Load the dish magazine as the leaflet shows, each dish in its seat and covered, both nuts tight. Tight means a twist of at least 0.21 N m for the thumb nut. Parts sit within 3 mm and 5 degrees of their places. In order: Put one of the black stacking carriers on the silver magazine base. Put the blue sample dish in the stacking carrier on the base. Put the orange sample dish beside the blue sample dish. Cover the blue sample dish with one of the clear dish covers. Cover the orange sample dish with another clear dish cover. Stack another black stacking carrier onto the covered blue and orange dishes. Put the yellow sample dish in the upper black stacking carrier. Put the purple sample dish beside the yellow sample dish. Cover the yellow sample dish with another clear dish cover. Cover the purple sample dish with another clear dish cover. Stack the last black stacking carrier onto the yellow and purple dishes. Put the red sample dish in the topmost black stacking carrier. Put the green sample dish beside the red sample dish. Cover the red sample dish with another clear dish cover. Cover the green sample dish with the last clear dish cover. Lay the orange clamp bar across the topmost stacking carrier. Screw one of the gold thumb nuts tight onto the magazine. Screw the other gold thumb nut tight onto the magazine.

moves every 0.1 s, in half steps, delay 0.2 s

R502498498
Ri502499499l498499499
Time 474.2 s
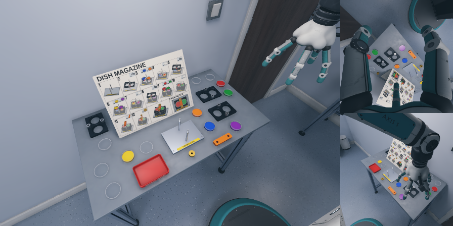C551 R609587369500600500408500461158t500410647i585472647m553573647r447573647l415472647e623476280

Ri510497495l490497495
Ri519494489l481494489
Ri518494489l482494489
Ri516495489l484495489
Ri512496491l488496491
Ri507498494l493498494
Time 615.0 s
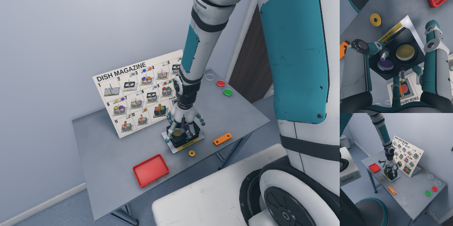C551 R516653350500600500453500588089t500445646i594469643m531541646r469541646l411471645e529494316

hold
Rm499484497r500485497
Rt500516497m499488498r500488498
Rt500505500m500496500r500496500
Rt500499500m501500500r500501500
R502498500500502500500m501500500
R502498500t500499500m501500500r499500500
R502496500m501500500r498500500
R502494498t500497500m502502500r497502500
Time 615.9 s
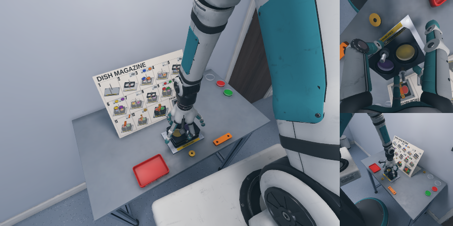C551 R516654350500600500454500589093t500443647i594469643m531542647r470544646l411471645e529495317

R502484498t500495500i506498496m505506500r495505500l492498496
R502468500i510497493m505507500r495506500l487496492
R502446502t500499500i514496490m503504500r497504500l484495489
R501426512500498500500t500502500r499501500l485495489
R499424542500486500500t500502500i509497492m499500500
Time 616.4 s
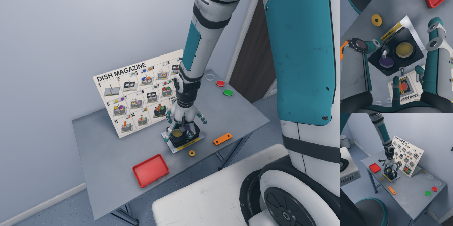C551 R516648350500600500454500589105t500438647i600467639m536548647r465548647l402468641e530492315

R495436573500474500500i506498495l493498495
R492468588500470500500r501500500l496499496
R494498585500472500500
R498508565500478500500
R499506540500484500500l496499496
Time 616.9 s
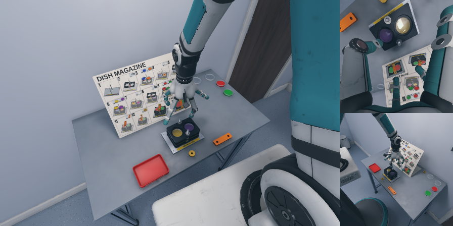C551 R514634366500600500438500578105t500440647i612464630m535549647r464549647l388464630e534487309

R500500518l496499496
hold
Rl496498496
Rl496498496
hold
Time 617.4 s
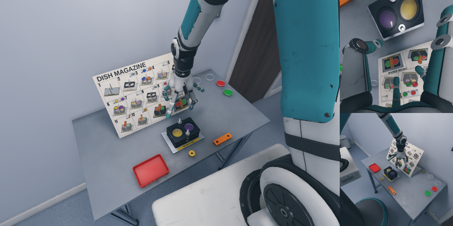C551 R514635374500600500431500572104t500440647i613464629m535549647r465549647l390465632e534492315

Rl498499498
R502500498
Rl499500499
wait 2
B500497500
B500490500
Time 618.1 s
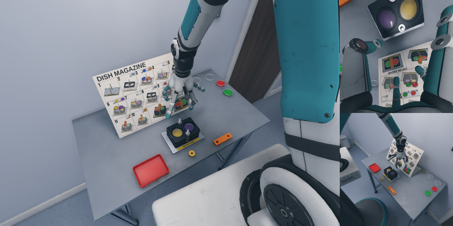C551 R514635374500600500431500572104t500440647i613464629m535549647r465549647l388464630e533492315

B499479500
B499468500
B499458500
B499450500
B498444499
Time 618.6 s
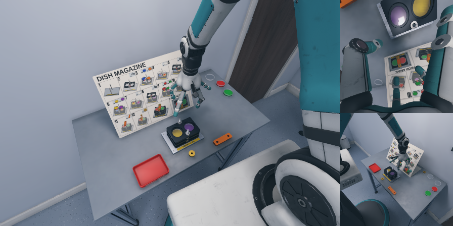C551 R524635378500600500431500572104t500440647i613464629m535549647r465549647l389464631e542492318

B498439499
B498436500
B498435500
B498436499
B498439499
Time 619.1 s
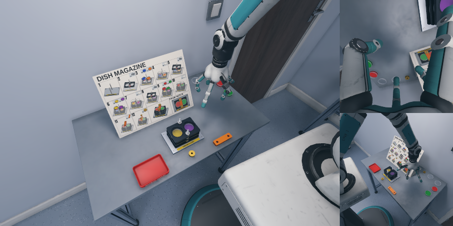C551 R555635390500600500431500572104t500440647i613464629m535549647r465549647l389464631e571492330

B499443500
B499450500
B499458500
B499467500
B499478500
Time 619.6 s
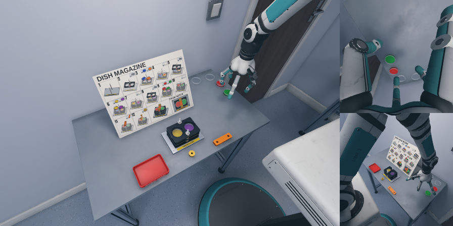C551 R584635402500600500431500572104t500440647i613464630m535549647r465549647l389464631e601492341

B499489500
hold
hold
hold
hold
